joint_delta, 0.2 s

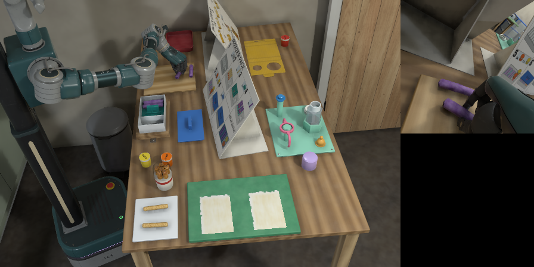R joints 74 -4 -88 65 40 -99 110, 606 112 832, 0 1 -100, 74 -68 -1, 5, tips 15 32 124, 16 60 126, 6 44 68, -10 40 61, -21 40 54. Torso joints 652. Base. Camera 161 -1414 1995, 22 67 -71, 92 -39 -8

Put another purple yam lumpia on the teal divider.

R532538509580523471496495t501507498i501493498m500500497r500501497l500501498 B500500500
